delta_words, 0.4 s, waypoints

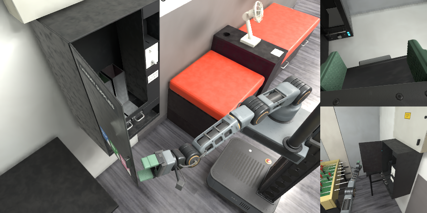R -57 747 333, -90 -19 -39, 20 -98 1, 94. Camera 1898, 0 77 64, 100 0 0

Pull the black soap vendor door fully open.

R left 14 down 1 away 8 ccw 1
